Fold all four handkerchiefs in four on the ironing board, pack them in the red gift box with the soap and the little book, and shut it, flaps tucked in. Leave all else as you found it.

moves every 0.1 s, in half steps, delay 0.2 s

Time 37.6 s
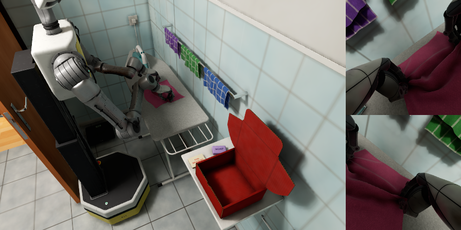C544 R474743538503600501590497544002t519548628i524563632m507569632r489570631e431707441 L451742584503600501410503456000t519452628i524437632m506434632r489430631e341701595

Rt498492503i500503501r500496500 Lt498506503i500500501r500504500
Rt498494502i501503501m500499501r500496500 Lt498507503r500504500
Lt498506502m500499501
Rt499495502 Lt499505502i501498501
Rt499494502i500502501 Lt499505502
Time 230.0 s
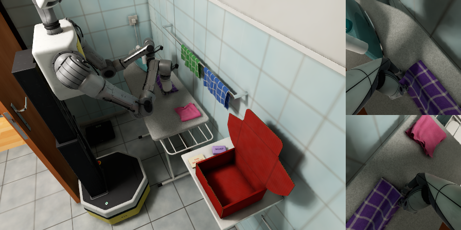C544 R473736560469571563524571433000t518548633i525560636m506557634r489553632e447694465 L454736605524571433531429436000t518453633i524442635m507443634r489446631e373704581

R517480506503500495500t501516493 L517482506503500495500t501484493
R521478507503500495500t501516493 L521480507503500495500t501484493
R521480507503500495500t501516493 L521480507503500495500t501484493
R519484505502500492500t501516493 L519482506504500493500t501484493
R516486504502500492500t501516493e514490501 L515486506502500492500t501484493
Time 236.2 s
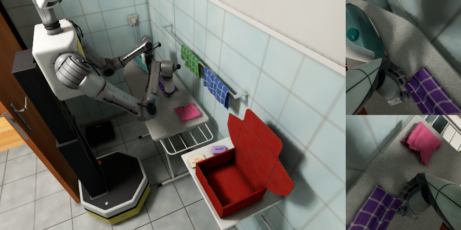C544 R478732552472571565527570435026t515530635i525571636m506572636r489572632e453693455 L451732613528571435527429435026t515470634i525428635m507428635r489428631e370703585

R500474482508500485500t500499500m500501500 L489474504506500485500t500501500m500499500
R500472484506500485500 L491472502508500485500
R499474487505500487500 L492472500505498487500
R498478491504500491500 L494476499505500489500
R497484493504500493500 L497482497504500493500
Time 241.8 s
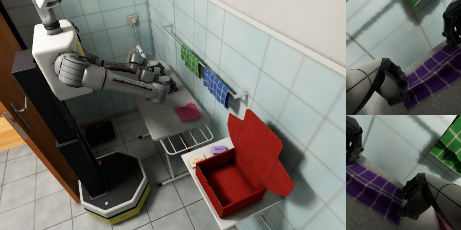C544 R479738562522597509589476538029t515528634i525573636m506574636r489574632e470671466 L460738607523597509411525462029t515472634i525427635m507426635r488425631e337699598

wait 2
R500500498 L500502498
R500502498 L500504498
R499502498 L500506498
R499500498 L500504498
L500502498
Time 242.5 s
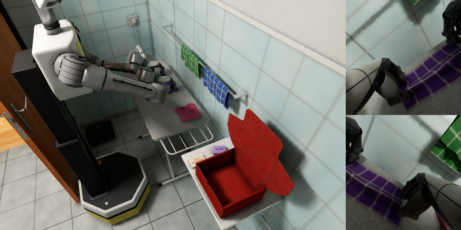C544 R479739562522597510589476538029t515528634i525573636m506574636r489574632e470671466 L460739607523597510411525462029t515472634i525427635m507426635r488425631e337699598

L500502498
R500500498
hold
Lt500501500
hold
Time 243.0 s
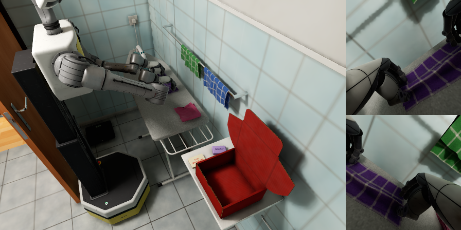C544 R479739562522597510589476538029t515528634i525573636m506574636r489574632e470671466 L460740608523597510411525462029t515472634i525427635m507426635r488425631e338700597

R499500498
L499500498
R497500497 L495502497t500501501
R495500497 L493502496
R493500494 L491502494
R495500495 L491502494
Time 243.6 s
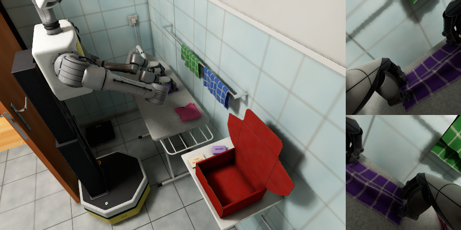C544 R479740562522597510589476538029t515528634i525573636m506574636r489574632e470671466 L460740607523597510411525462028t515471634i525427635m507426635r488425631e337700597

R495500495 L491502494t499504501
R495500497 L491502494t499505501
R495502497 L491502494t499506501
R495502497t500499500 L491504496t499507501
R493500496 L491504496t499508501
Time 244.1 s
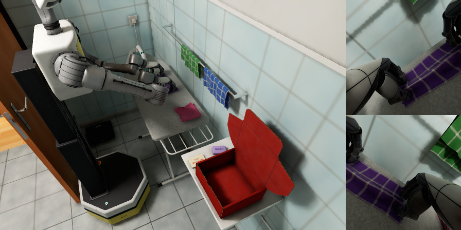C544 R478740561522597510589476538028t515529634i525573636m506574636r489574632e469672465 L458740607523597510411525462026t515469634i525427635m507426635r488425631e335700597

R493502496t500497500 L491504496t498509501
R495502497 L491504494t498510501
R495500495 L491504494t498511501
R493500494t499495501 L491504496t498511501
Rt499495501 L491504496
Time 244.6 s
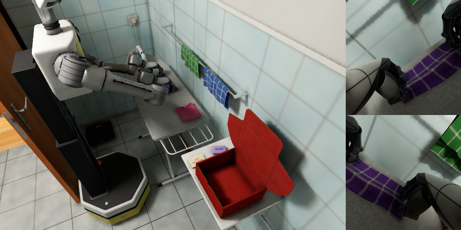C544 R476740561522597510589476538027t515530634i525573636m506574636r489574632e469673465 L456740606523597510411525462027t515470634i525427635m507426635r488425631e334700596

R497502497t499494501 Lt498510501
Lt498510501
Rt499494501
Rt499493501 Lt498510502
R499500498
L497502497
R499496498500498500500t499492502i500501500r500501500 L496500499
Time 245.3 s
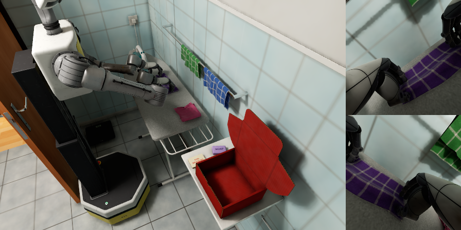C544 R476740561522597510589476538028t515529634i525573636m506574636r489574632e469673465 L456740606523597510411525462029t515472634i525427635m507426635r488425631e333700596

R499490496500496500500 L496496499
R499484496500494498500 L496492499
R499478496500492498500t500497500 L497486497t499505500
R499476496500492500500t501503499i500501500m500501500 L497480497500498502500t500498500
R501476496502490500500t501505499 L497476497t501493499
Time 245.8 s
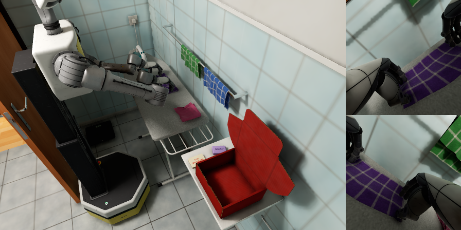C544 R476738561522597510588476541036t514522636i525574636m506574636r489575632e471671463 L455739606523597509411525462038t513480635i525427635m507426635r488425631e333700597

R500480498500486500500t501504499m500501500r500501500e519476490 L497474497t501492499
R501488496498478500500m500501500e522472487 L497476497500500498500
R500494498498470501500t500499500i500501500m500502500r500502500e523470479 L497478495
R503498497498466501500t500499500 L495478495502500499500
R503498497500464502500t500498500i500502500m500502500r500502500 L493478494503500497500
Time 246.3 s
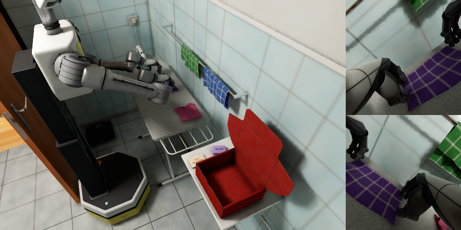C544 R476734561520597513581476554032t515526634i525575636m507575636r489576632e476665460 L455733606523597509411524461030t515473634i525427635m507426635r488425631e333698599

R503496497500464502500e524466477 L491480494
R504496499498464501500t500498500i500502500m500501500r500502500 L491480494500500498500t500499500r500501500
R504496501497464503500 L491480494500500498500
R506498499497464503500t500498500i500502500m500502500 L492480492503500497500
R506498499498464501500t500499500r500501500 L492480492
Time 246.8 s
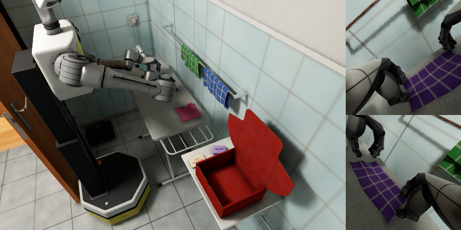C544 R477734561514598516557479579038t514524634i525578636m507578636r489579632e481657454 L453728605525596510412527462029t515472634i525427635m507426635r489426631e331698599

R506496499500464502500t500498500i500502500r500502500e516466491 L490480491500500498500
R506496499499464504500t500499500 L490482491500500498500
R508496500497464503500t500498500m500502500 L490482491501500496500m500501500
R508498500498464501500 L490482491
R506498501498464501500t500498500i500502500r500501500 L488482491500500498500
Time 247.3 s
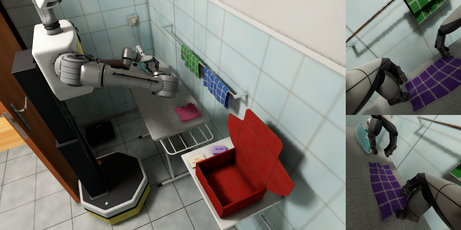C544 R478733562508598517532481593042t514522634i525580636m507579636r489581632e485648452 L451723603527596512412529462029t515472634i525427635m507426635r489426631e328698598

R506498501498464501500 L490482491502500499500
R506496501498464501500t500498500m500501500r500502500 L492482492503500497500
R506496501497464503500 L492482492
R504498501497466503500i500501500m500502500r500502500 L490482491500500498500
R503498503498466501500t500499500 L491482494500500498500
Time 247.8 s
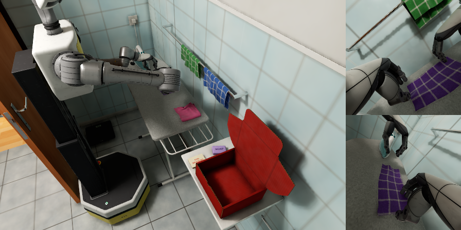C544 R480733562502599516499484599046t513519634i525582636m507582636r489582632e487641456 L449719602529595513413532462029t515472634i525427635m507427635r489426631e326697598

R502498500498468501500t500499500i500501500 L493484494501500496500t500499500i500501500e496494507
R502498500498474501500 L495482495e499494506
R500504500498482500500 L496482493503500497500r500501500e500498502
R502510500498486500500 L496482493e501500502
R500514500500488500500 L496484493500500498500m500501500
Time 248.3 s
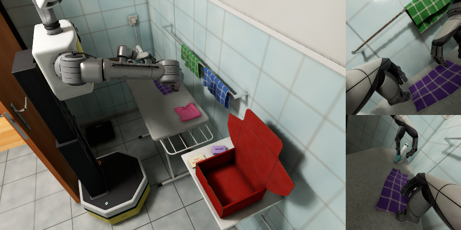C544 R480734563496599513472486595049t513518634i525583636m507583636r489584632e486638463 L447715601532594513414534463028t515471634i525428635m507427635r489426631e324696598

R500514500500490500500 L497486495500500498500
R498514500498492500500 L497488495
R498512500498494500500 L497490495500502498500
R498506500500496500500 L497492497
R499504498500496500500 L497494497502500499500
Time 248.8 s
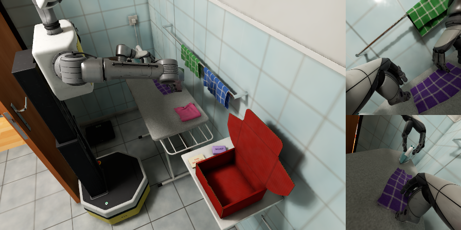C544 R480738564495599511463488592049t513518634i525583636m507583636r489584632e484640467 L446711600533593514414536463027t515471634i525428635m507428635r489427631e324696599

hold
hold
hold
hold
R499502498
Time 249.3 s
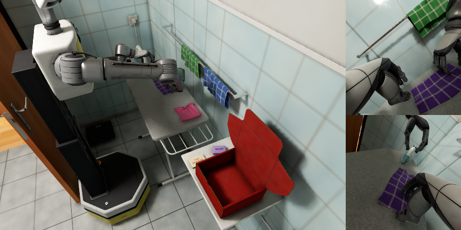C544 R481739564495599511461488591049t513518634i525583636m507583636r489584632e484641468 L446711600534593515415537463027t515471634i525428635m507428635r489427631e323696599

R499506498
R499506498
R499504498
R499504498
hold
R499500498
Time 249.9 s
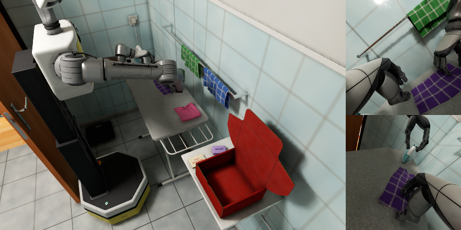C544 R480740564495599511461488591049t513518634i525583636m507583636r489584632e483642468 L446711600534593515415537463027t515471634i525428635m507428635r489427631e323696599

R499502498
hold
R499502498
R499504498
hold
R499504498
L500498498
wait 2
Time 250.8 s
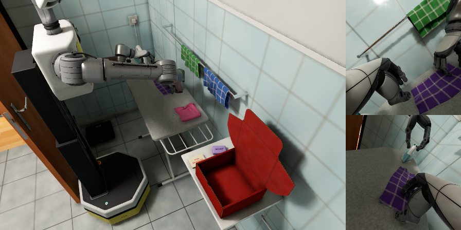C544 R480741564495599511461488591048t513518634i525582635m507583635r489583632e483642469 L446711600534593515415537464027t515471634i525428635m507428635r489427631e323696599

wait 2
Rt500501500i500499499m500499499r500499500
R498504500t500502500
Rt500501500i500499500r500498500
R498504501t500506499i500497500m500499500
Rt501512499i499494500m500497500r500497500
R495504503t501520497i499490498m500495499
Rt501516497m500495499r500497500
R496500501t501515496i500491498m500493499r500493500
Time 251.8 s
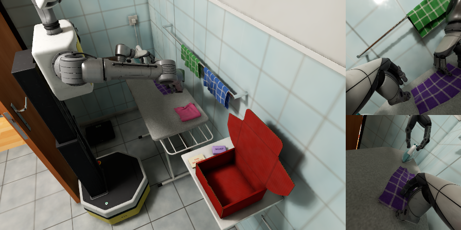C544 R480742565495599511461488591028t516532632i524573634m507578634r489580632e483643469 L446711600534593515415537463027t515471634i525428635m507428635r489427631e324696599

R498498501t499506499i500495500r500492500
R496500501t499505499i500495500m500495500r500493500
Rt499504500i500496500m500496500r500495500
R498502500t499501500i500498500r500496500
R498502501t498498502r500496500
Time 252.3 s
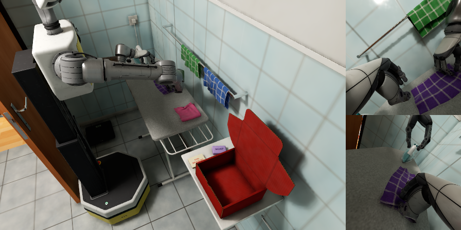C544 R480742566495599511461488591010t518542630i524565633m506571634r489570632e482644470 L446711600534593515415537463027t515471634i525428635m507428635r489427631e323696599

Rt498495502i500501501m500499501r500496500
R498502501t498495502i500501501r500498500
R498504501t498493502i500503501m500500501r500502500
R498506500t498492503i501503501m500501501
R500506500t498490503i501503501r500504500
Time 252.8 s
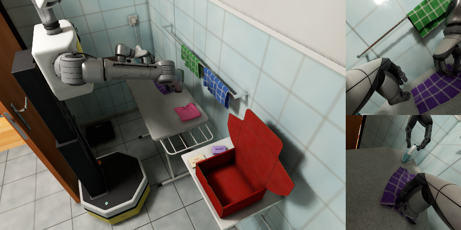C544 R479742567495599511461488591012t517540632i524566634m506569635r489566632e482644471 L446711600534593515415537464027t515471634i525428635m507428635r489427631e323696599

R500508500t499493502r500500499
R500508500t499499500i500498499m500498499r500495500
R500506500t499495502i500499500m500498500r500498500
Rt499496501m500499500r500498500
R498504501t499502500i499497500m500499500r500498500
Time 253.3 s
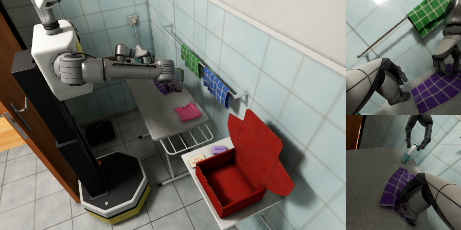C544 R479742567495599511461488591014t517538632i525568635m506568635r489566632e482644472 L446711600534593515415537464027t515471634i525428635m507428635r489427631e324696599

R498504501500500498500t499497502i500498500m500497500r500499500
R497502503t500499502i500496500m500495500r500499500
R498502501498500500500t500500501
R498504501498500500500t500503501i500496500m500497500r500498500
R498504501t500505499i500498499m500499499r500495500
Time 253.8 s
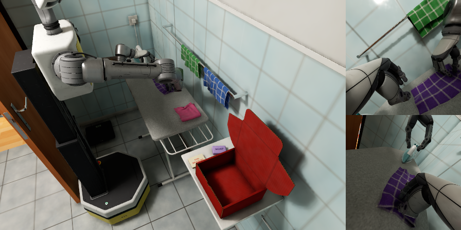C544 R479741568496599510461489592011t516537634i525564635m506564635r489565632e481643473 L446711600534593515415537464027t515471634i525428635m507428635r489427631e324696599

R498502501498500500500t500499500i500499500m500499500r500498500
R498502501t500501499i500501500r500498500
R495502503499500498500t500506499i499498500m500499500r500497500
R496500501t500500501i500500501m500499500r500498500
Rt500502501i500497501m500496500r500496500
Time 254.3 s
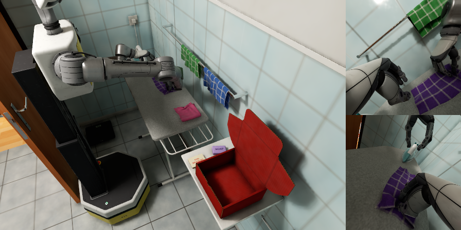C544 R478742569497600508461492592005t517541634i524561635m506562635r489559632e481641475 L446711600534593515415537463027t515471634i525428635m507428635r489427631e324696599

R499500498500500500500t500503500i501496500m500496500r500494500
Rt501504500i500493499m500495500
R499504498t501505500i500494499m500495500r500495499
R498504500i500495500m500495500
R498506500t500500499i500494499m500495500
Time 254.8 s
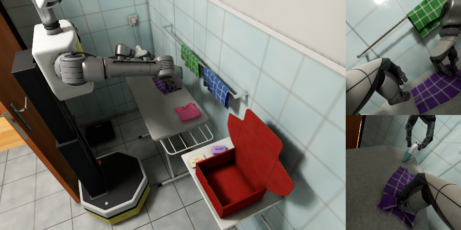C544 R478741569497600507461492592000t517542635i525557636m507556636r489552631e481641475 L446711600534593515415537464027t515471634i525428635m507428635r489427631e324696599

Rt501508497i498495498m500497498
R499506498t502517494i497492496m500495497
Rt503525491i496488495m499494496
Rt503525491
Rt503524491
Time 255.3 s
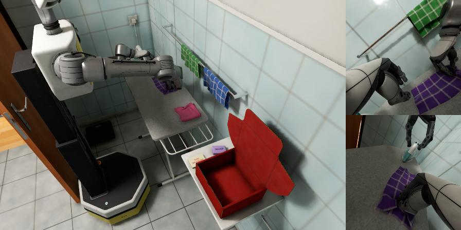C544 R478742569497600507461492592000t517544634i525556636m507555636r489551631e481641476 L446711600534593515415537464027t515471634i525428635m507428635r489427631e324696599

Rt503523491
Rt503523491
Rt503523491
R499504498t503523491
Rt503523491
R499502498t503523491i497485494
R497500495t503523491
R497498495501500502500t503523491m500493497
Rt502520492i498486495m500494497r500501500
Rt501510495i500494497m500500498r500505501
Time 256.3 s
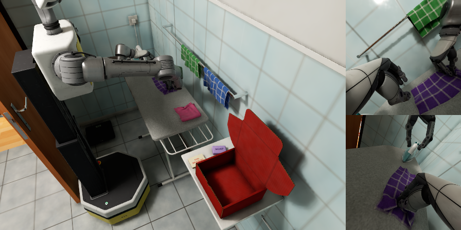C544 R478741569497600508461492592000t518545635i524557636m506555636r489551631e481641475 L446711600534593515415537463027t515471634i525428635m507428635r489427631e324696599

R499498498502500500500t500502499i500499499m500502499r500506500
R499496498t499496500i500508501m500506500r500509500
R501496496502500500500t500499500i500504499m500503501r500503500
Rt500497499i500508498m500505500r500504500
R499498498502500500500t500499500i501505500m500501500r500501500
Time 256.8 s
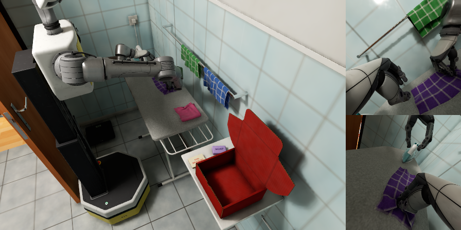C544 R478741569496600508461491592000t517542635i524557637m506559635r489560631e481642474 L446711600534593515415537463027t515471634i525428635m507428635r489427631e323696599

Rt499496500i500505500m500504500r500504500
R499498498502500500500
Rt499494500i500504499m500506500r500506500
R499498498502500500500t500498500i500502500m500502500r500502500
R498498500t499496500i500504500m500504500r500504500
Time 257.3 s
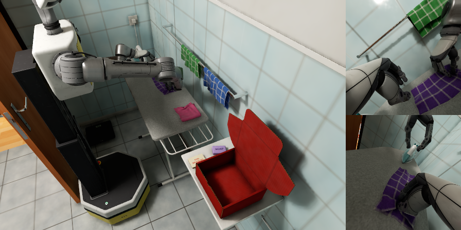C544 R478741569495599510461489591011t516537634i525564635m506565635r489565631e481643474 L446711600534593515415537463027t515471634i525428635m507428635r489427631e323696599

R498498500502500500500m500502500
Rt499494500i500505500m500505500r500506500
R498498500t500497500i500502500m500502500r500502500
Rt499494499i500504500m500504500r500504500
Rt499491499i500506500m500506500r500506500
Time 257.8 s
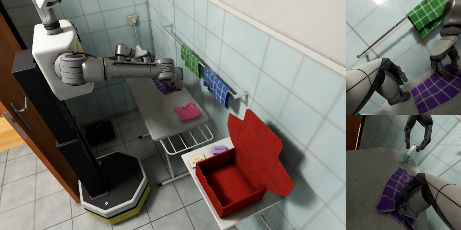C544 R478741570495599511461488591022t515532634i525570635m506570635r489571631e481643473 L446711600534593515415537463027t515471634i525428635m507428635r489427631e323696599

Rt498487499i500509500m500509500r500509500
Rt498488500i500511500m500511500r500511500
Rt498489500i500509500m500509500r500508500
Rt499491500m500505500r500505500
hold
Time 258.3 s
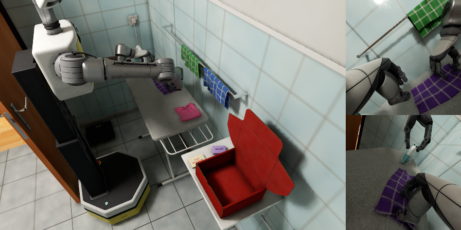C544 R478741570495599511461488591046t513519633i525582635m506582635r489582631e481643474 L446711600534593515415537463027t515471634i525428635m507428635r489427631e323696599

Rt499495501
Rt499497501
R499500496502500500500t500498501
Rt500499500
Rt500499500
R496502499t500503500i500498500m500499500r500497500
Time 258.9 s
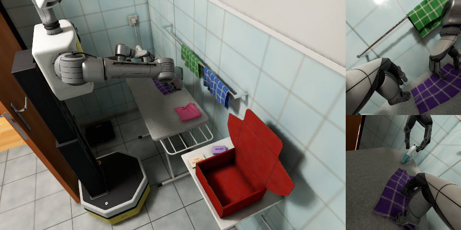C544 R478741570495599511461488591054t513514634i525585635m506585635r489585631e481643473 L446711600534593515415537463027t515471634i525428635m507428635r489427631e324696599

R496502501t500501500i500500501m500501500r500501500
R495502503t500502500i500501500r500501500
R495502505i500501500m500501500
hold
R495502503t501504500
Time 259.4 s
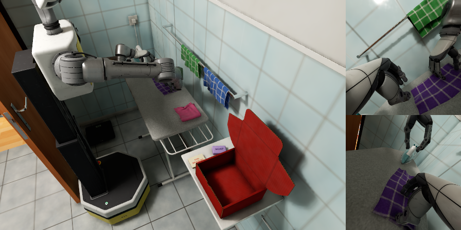C544 R478741571495599511461488591055t513514634i525585635m506585635r489585631e481643474 L446711600534593515415537464027t515471634i525428635m507428635r489427631e324696599

R495502503i500501500r500501500
hold
Rm500501500
R496500499t501504501
R496498499
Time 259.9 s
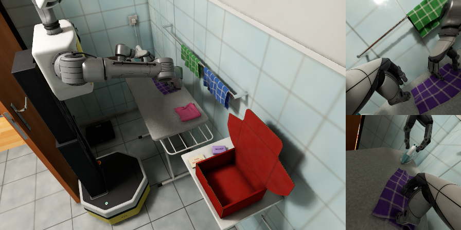C544 R477741571495599511461488591055t513514634i525586635m506586635r489586631e480643475 L446711600534593515415537464027t515471634i525428635m507428635r489427631e324696599

R496496499t501504500
R498494500r500501500
R499492498t500501500
R499492498t500497500i500501500
R499494496
